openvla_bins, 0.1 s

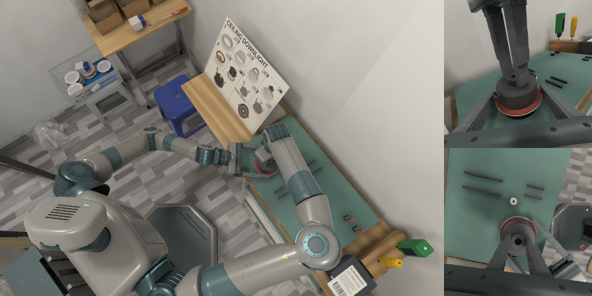R 185 46 1076, 6 33 94, -80 59 -15, 35. L 183 62 1121, 96 13 24, -4 94 -33, 104. Base. Camera 1141, -6 -33 -94

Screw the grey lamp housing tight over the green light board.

128 128 128 128 128 128 92 128 128 128 128 128 128 201 128 128 128
